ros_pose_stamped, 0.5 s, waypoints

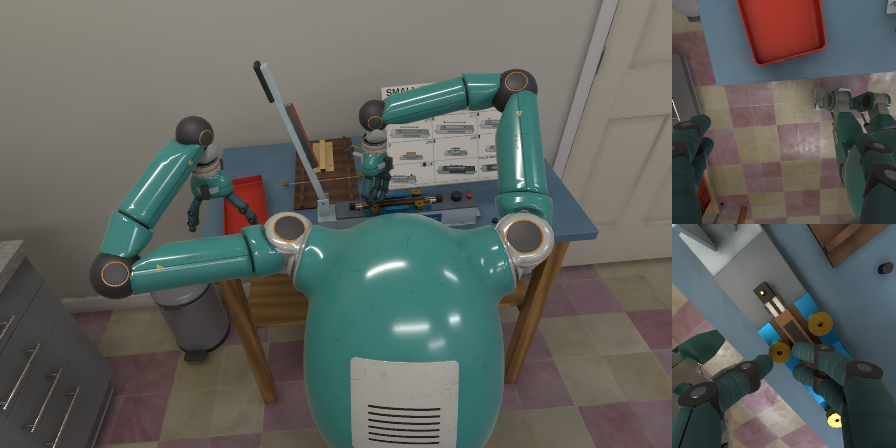R 356 58 110, -1 1 -100, 89 -45 -1, 17, tips 0 -18 145, 12 16 147, -12 15 146. L 183 404 174, 0 0 -100, 0 -100 0, 126, tips 0 75 145, 12 -74 147, -12 -74 147. Base. Camera -554 28 826, 74 11 -66, 8 -99 -8
right_pose: {position: {x: 0.3562, y: 0.0578, z: 0.1101}, orientation: {x: -0.853, y: -0.522, z: 0.002, w: 0.007}}
right_gripper: {position: 0.0168}
right_thumb: {thumb_x: 0.0000, thumb_y: -0.0184, thumb_z: 0.1451}
right_index: {index_x: 0.0115, index_y: 0.0157, index_z: 0.1466}
right_middle: {middle_x: -0.0115, middle_y: 0.0152, middle_z: 0.1462}
left_pose: {position: {x: 0.1830, y: 0.4040, z: 0.1737}, orientation: {x: 1.000, y: 0.000, z: 0.000, w: 0.000}}
left_gripper: {position: 0.1261}
left_thumb: {thumb_x: 0.0000, thumb_y: 0.0751, thumb_z: 0.1455}
left_index: {index_x: 0.0115, index_y: -0.0740, index_z: 0.1466}
left_middle: {middle_x: -0.0115, middle_y: -0.0740, middle_z: 0.1466}
base: {forward: 0.0000, left: 0.0000, turn_left: 0.000}

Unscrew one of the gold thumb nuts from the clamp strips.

right_pose: {position: {x: 0.3509, y: 0.0613, z: 0.1078}, orientation: {x: -0.943, y: -0.333, z: 0.001, w: 0.007}}
right_gripper: {position: 0.0174}
right_thumb: {thumb_x: 0.0000, thumb_y: -0.0189, thumb_z: 0.1453}
right_index: {index_x: 0.0115, index_y: 0.0168, index_z: 0.1466}
right_middle: {middle_x: -0.0115, middle_y: 0.0167, middle_z: 0.1469}
left_pose: {position: {x: 0.1832, y: 0.4040, z: 0.1736}, orientation: {x: 1.000, y: 0.000, z: 0.000, w: 0.000}}
base: {forward: 0.0000, left: 0.0002, turn_left: 0.000}
